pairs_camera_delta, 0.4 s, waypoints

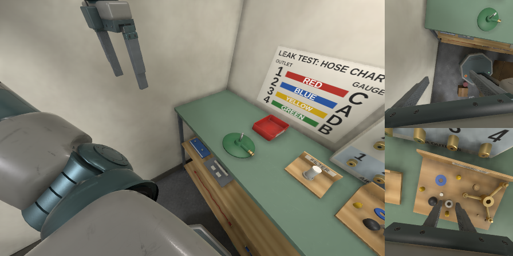R 563 307 339, 0 71 70, 57 57 -58, 42. L -192 -154 391, 0 71 70, 77 45 -46, 128. Base. Camera 491, 0 -71 -70

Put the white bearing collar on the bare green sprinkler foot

R: position x=-1 y=+5 z=+5 rotation rx=+0.1 ry=+0.0 rz=+0.0 grip=-1 | L: position x=+0 y=+0 z=+0 rotation rx=+0.1 ry=+0.0 rz=+0.0 | base forward=+0 left=+0 turn_left=+0.0
